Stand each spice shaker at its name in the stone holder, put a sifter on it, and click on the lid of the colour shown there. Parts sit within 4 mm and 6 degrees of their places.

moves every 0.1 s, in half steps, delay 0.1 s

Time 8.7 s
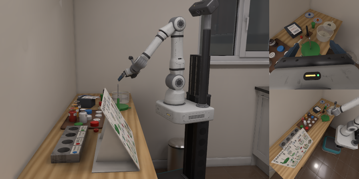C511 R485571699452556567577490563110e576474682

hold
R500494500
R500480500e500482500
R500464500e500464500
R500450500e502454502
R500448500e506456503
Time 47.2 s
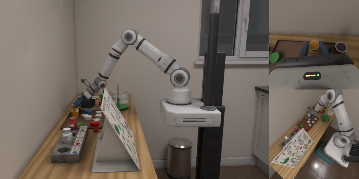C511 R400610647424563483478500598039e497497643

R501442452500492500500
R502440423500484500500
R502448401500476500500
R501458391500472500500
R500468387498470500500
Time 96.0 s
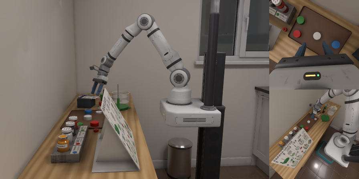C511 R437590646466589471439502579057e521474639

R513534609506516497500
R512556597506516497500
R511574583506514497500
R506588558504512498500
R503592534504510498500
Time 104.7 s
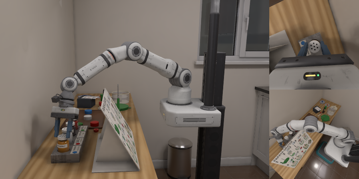C511 R423606498492592461402500520044e498516570

R500502500502500500520
hold
hold
hold
hold
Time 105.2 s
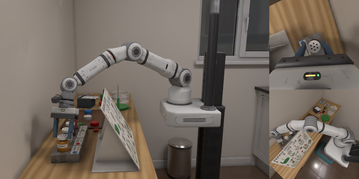C511 R423607498492592461402500520062e498516570

hold
R503490510
R505472526
R507456552496502502500
R506448576492504503500
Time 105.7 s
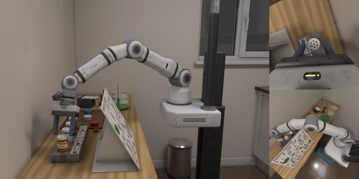C511 R423603501492592461402500520064e499514571

R504456596490506503500
R501468608488506503500
R500484615488506503500
R496496615486508503500
R494504615486510503500
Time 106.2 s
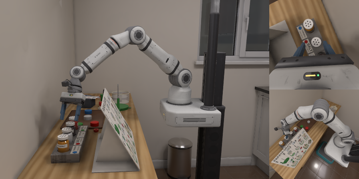C511 R424595527487587453403499525064e503495587

R494508613486510505500
R494510613486510505500
R494510613484508506500
R492512613484508506500
R492510613484510506500
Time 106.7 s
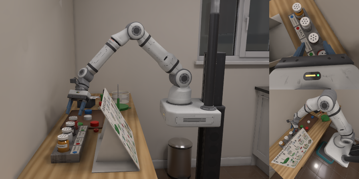C511 R422598557478580443406498534064e502489604

R492510613484510506500
R492512613486508505500
R492518613486508503500
R493528609488508503500
R494544599488506503500
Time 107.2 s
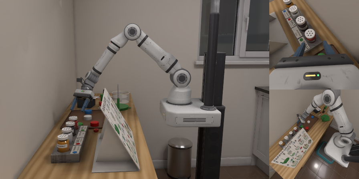C511 R420601586470571436409500541064e499490621

R494560583490506503500
R496566557494504503500
R497558528
R501540508
R500520500
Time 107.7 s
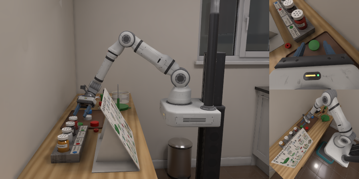C511 R418616602467566433410500544064e492500633

hold
R500500500
hold
hold
R497510490
R494524481
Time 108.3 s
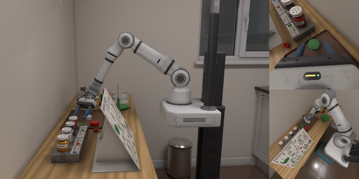C511 R418617602467566433410500544064e491502633

R494538477
R494542481
R497536490
R498524496
R500512500
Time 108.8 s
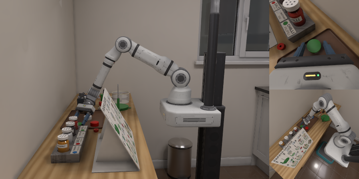C511 R417626597467566433410500544064e487508631

hold
hold
R502500500498500500460
R500500500498500500460
R500500500500500500460
R500498500500500500460
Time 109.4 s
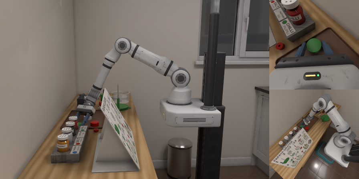C511 R417627597467566433410500544053e486510631

R502494500500500500490
R500476500500500500490
R500452500500500500490
R501424494
R502408484
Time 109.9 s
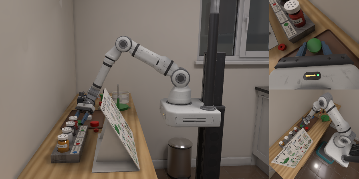C511 R417623597467566433410500545051e488506631

R502404462
R502412439
R504430419
R505446407500500500500
R504466401
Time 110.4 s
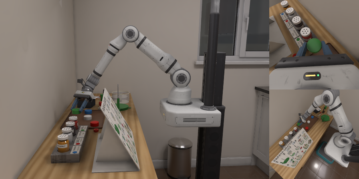C511 R417601586467566433410500545051e498492624

R505482407
R503506435
R501520468
R499520492
R500510498
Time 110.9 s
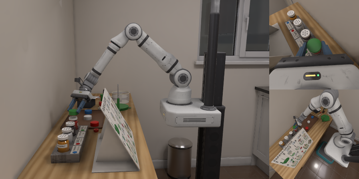C511 R418598567467566433410500545051e500490613

R502502500
hold
hold
R500500500
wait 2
R496498502
